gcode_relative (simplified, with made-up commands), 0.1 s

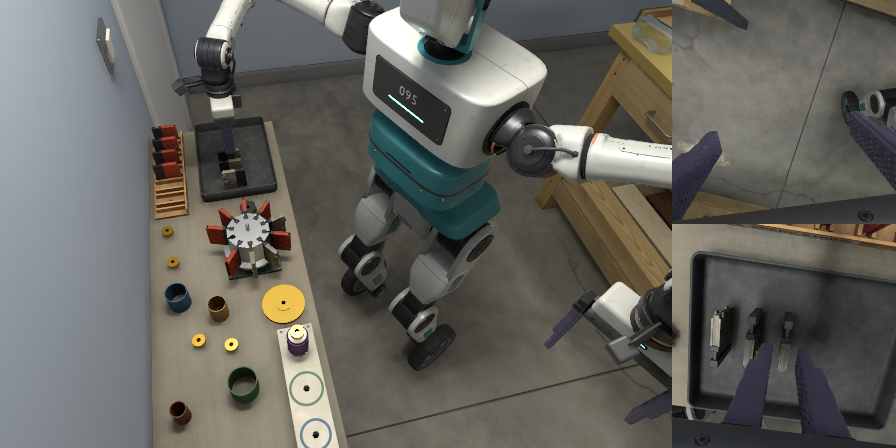R 378 -350 945, 1 0 -100, -42 -91 0, 24. L 275 549 1127, 0 0 -100, 0 -100 0, 128. Base. Camera 739 494 1812, -39 -45 -80, -79 62 4

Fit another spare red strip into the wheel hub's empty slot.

T1 G91 G1 X21.8 Y-7.3 Z5.2
